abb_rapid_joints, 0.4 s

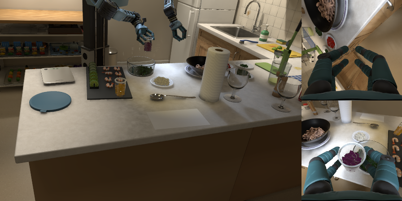R joints 66 12 -109 109 7 -108 -153, 455 -23 1091, 84 -22 -50, -26 -97 0, 50, tips 19 -32 130, 19 33 131, -19 33 131, -19 -32 131. L joints 70 70 -96 118 34 -59 77, 511 308 1072, 57 12 -81, -80 -13 -58, 15, tips 19 16 131, 19 -15 131, -19 -16 131, -19 15 131. Torso joints 913. Base. Camera 1525 -1374 1570, -52 71 -47, 77 63 9
T_ROB_R: MoveAbsJ [66.4,11.7,-108.6,108.9,7.3,-107.8,-153.2], vmax, fine, tool0;
T_ROB_R: g_MoveTo 49.5;
T_ROB_R: Set_thumb [18.6,-32.5,130.5];
T_ROB_R: Set_index [18.6,33.2,131.2];
T_ROB_R: Set_middle [-18.6,32.7,131.0];
T_ROB_R: Set_ring [-18.6,-32.4,131.1];
T_ROB_L: MoveAbsJ [69.6,70.2,-95.6,117.7,34.4,-59.4,76.8], vmax, fine, tool0;
T_ROB_L: g_MoveTo 14.7;
T_ROB_L: Set_thumb [18.5,15.7,131.1];
T_ROB_L: Set_index [18.6,-15.1,131.2];
T_ROB_L: Set_middle [-18.6,-15.7,131.0];
T_ROB_L: Set_ring [-18.6,15.3,130.8];
Set_torso [913.3];
Set_base [0.0,0.0,0.0];

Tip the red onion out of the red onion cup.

T_ROB_R: MoveAbsJ [66.5,12.1,-108.7,109.4,7.3,-107.9,-153.1], vmax, fine, tool0;
T_ROB_R: g_MoveTo 35.1;
T_ROB_R: Set_thumb [18.6,-26.6,129.5];
T_ROB_R: Set_index [18.6,22.4,129.6];
T_ROB_R: Set_middle [-18.6,23.0,128.8];
T_ROB_R: Set_ring [-18.6,-22.6,129.4];
T_ROB_L: Set_thumb [18.5,16.0,131.2];
T_ROB_L: Set_index [18.6,-15.5,131.0];
T_ROB_L: Set_middle [-18.6,-15.8,130.9];
T_ROB_L: Set_ring [-18.6,15.7,130.7];
Set_base [0.1,-0.1,0.0];
